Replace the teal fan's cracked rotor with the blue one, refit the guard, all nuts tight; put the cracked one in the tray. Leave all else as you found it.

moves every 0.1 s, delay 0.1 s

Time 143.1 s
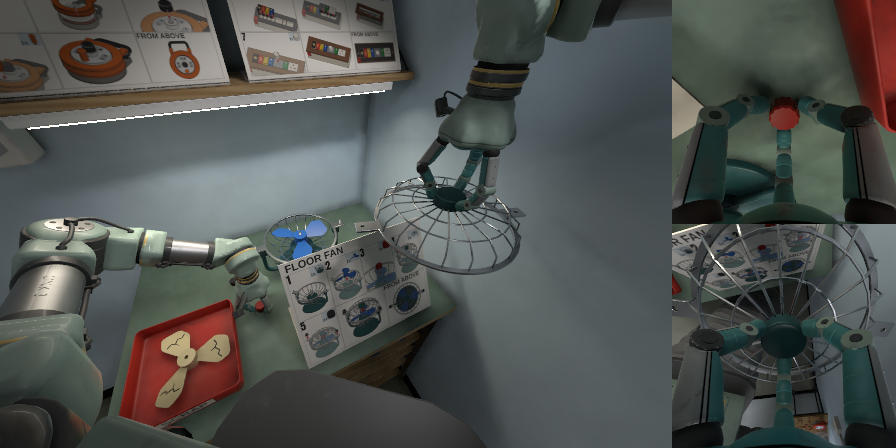C541 R554557329501600500596499471041t500471646i525514645m476514645e599498274 L445670342500600500409500458034t500525647i522487647m479488647e393574312 E513541

Lt500488495i485509493m515509492
Lt500478489i472516483m528516482
Lt500480490i475514485m525514484
Lt500479489i473515483m526515483
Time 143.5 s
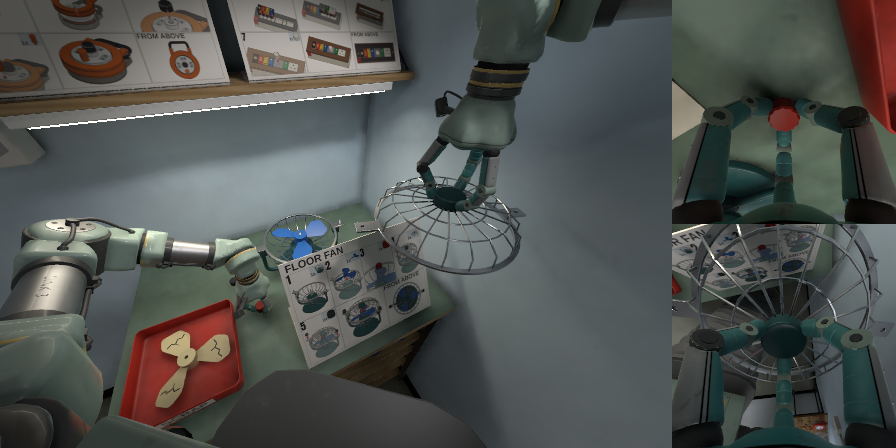C541 R554557329501600500596499471041t500471646i525514645m476514645e598498274 L445671342500600500409500458026t500521646i519490645m482490645e393574312 E513541

L500497499t500480490i475514485m525515485
L500492499m524515485
L501484499
L501471499502498500500
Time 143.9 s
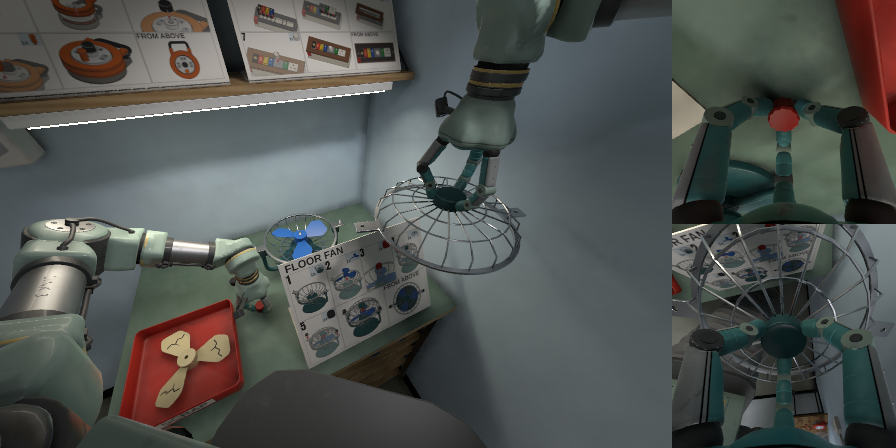C541 R554557329501600500596499471041t500471646i525514645m476514645e598498274 L445670342500600500409500458026t500521645i519490645m483490645e393573311 E513541

L502456499505496500500
L502441500508495501500t500481491i476513486m523514486e486472491
Rt499529486i469482482m533479478 L504429501511495501500e486468490
L505422504512497501500t500480490i474514484m524515484e488465491
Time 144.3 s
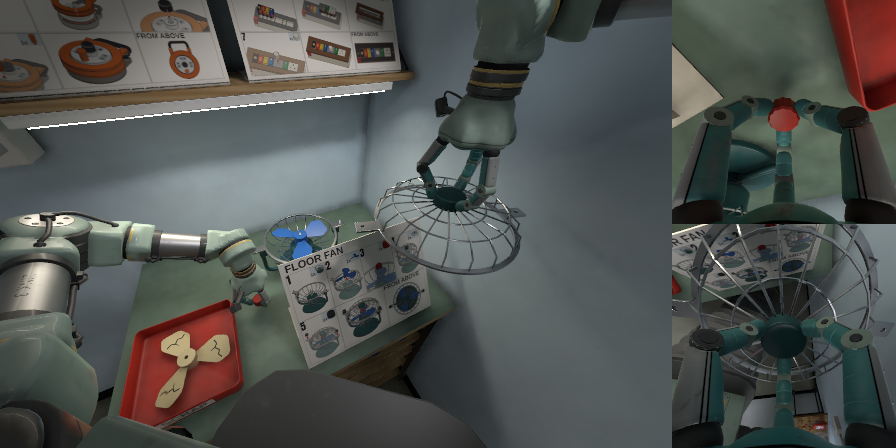C541 R554557329501600500596499471041t500471646i525514645m476514645e599498274 L445656342500600505411502455026t500521645i519490645m482490645e389565308 E513541

L508420507513498501500t500477488i472515481m527517481e491465492
L511421513512499500500t500475486i469517478m530518478e498466497
Rt499528486i470483482m532480480 L515423519511497500500t500474485i468518476m532519476
L521430529508494498500
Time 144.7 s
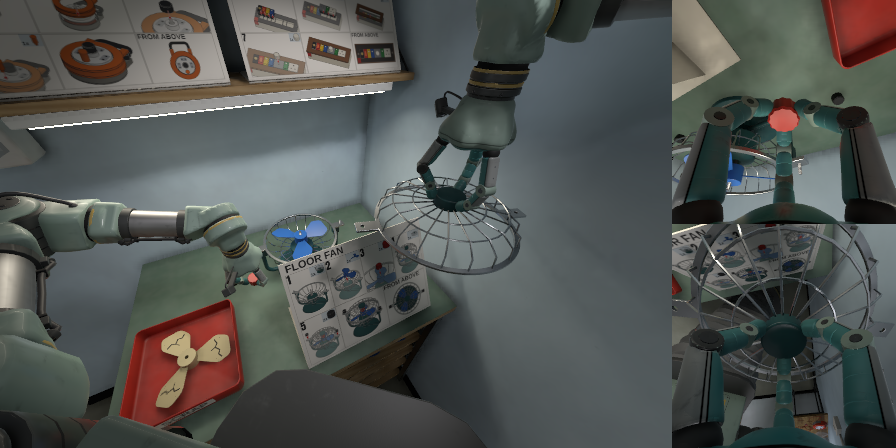C541 R554557329501600500596499471041t500472646i525514646m475514645e599498274 L448632346499598519412508454026t500521645i519489645m482490645e386555306 E513541

L528438538504491497500t500474485i467518476
L535453549499486495500t500473484i467519475m533520475
Rt499528486m533479478 L540469557494482495500i466519474m533520474
L544487563491478494500e565492546
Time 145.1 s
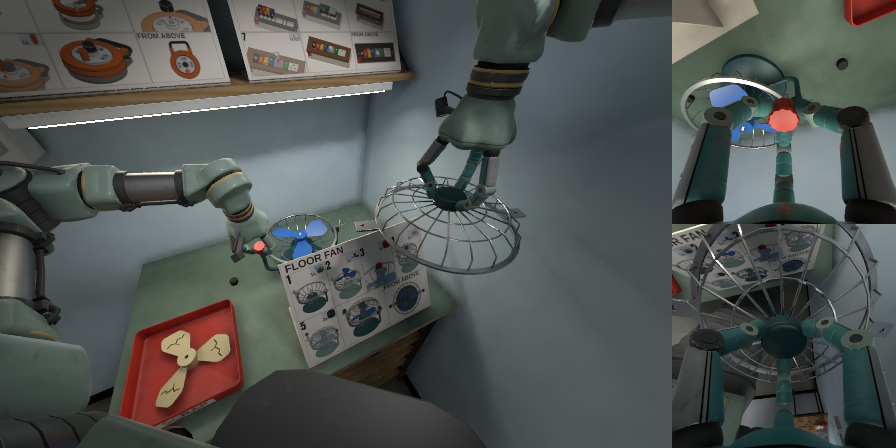C541 R554557329501600500596499471041t500472646i525514645m475514645e599498274 L456613359500597523418513445025t500521645i518489645m482490645e396547315 E513541

L545501564488476495500t500472484m534520474e573502546
Rt499528486i469482481 L541510559487476497500e577508542
L535515550487478498500e576514536
L527514537490483500500
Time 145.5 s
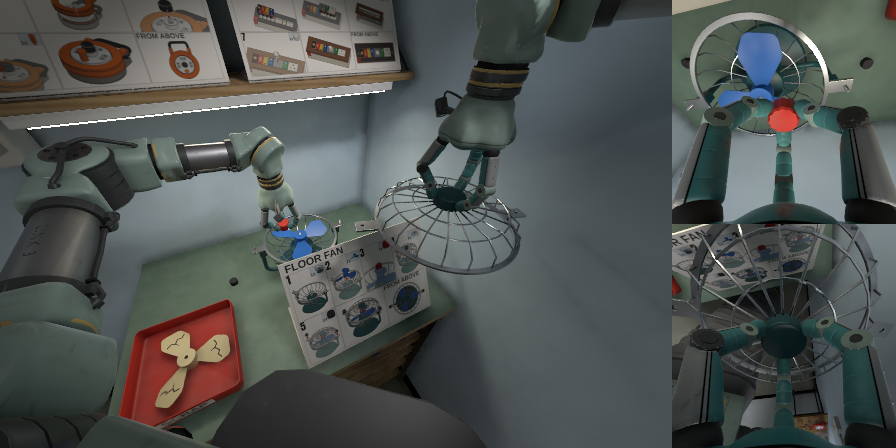C541 R554558329501600500596499471041t500472646i525514645m475514645e598498274 L469614378500600509435507424025t500520645i518489645m483490645e419548327 E513541

L518511524492488500500
L510506512
hold
hold
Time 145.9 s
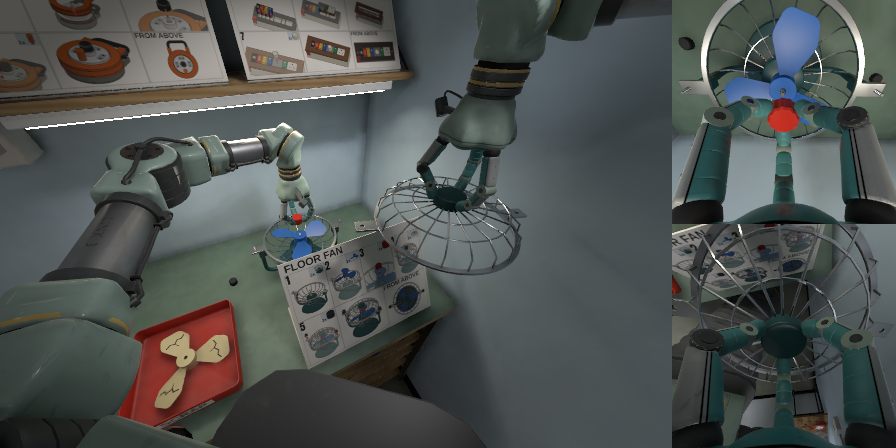C541 R554557329501600500596499471041t500472646i525514645m475514645e598498273 L475617386500600500446500416025t500520645i518489645m483490645e430550331 E513541

hold
L500499499
hold
L500500499t500473485i466519475m533520475
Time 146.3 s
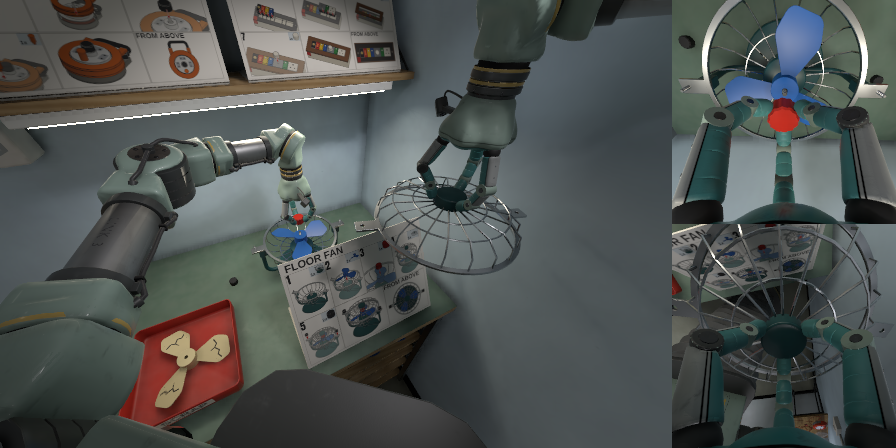C541 R554557329501600500596499471041t500472646i525514645m475514645e598498274 L475617387500600500446500416025t500520645i518489645m483490645e431551332 E513541

L500505498
L499511498
L499519497
L499523498
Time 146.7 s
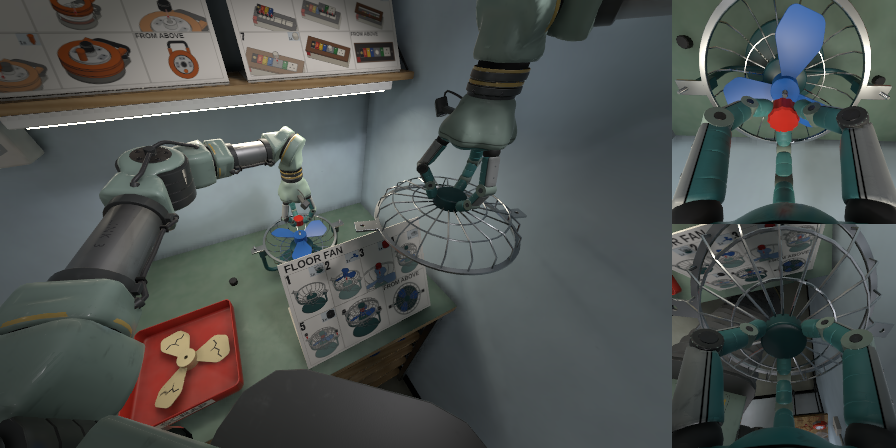C541 R554557329501600500596499471041t500472646i525514645m475514645e598498274 L475621387500600500446500416025t500520645i518489645m482490645e430553332 E513541

L500522498
L500517498
L500513498
L500510498
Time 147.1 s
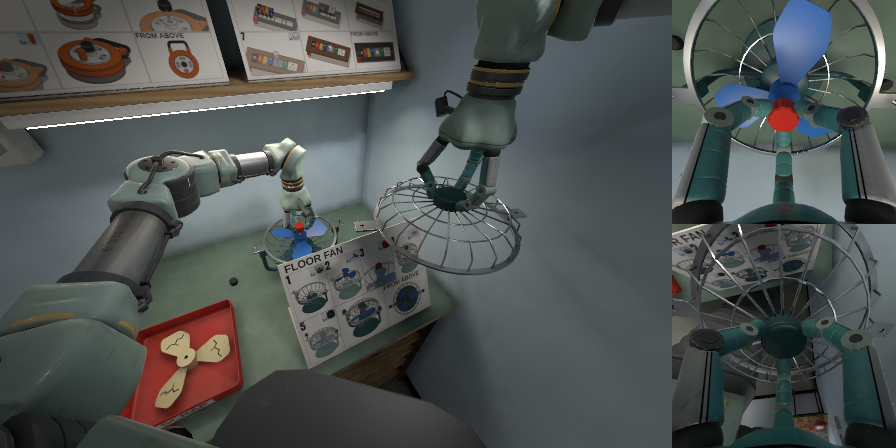C541 R554557329501600500596499471041t500472646i525514645m475514645e598498273 L475627387500600500446500416025t500520645i518489645m482490645e431557332 E513541

hold
hold
hold
hold
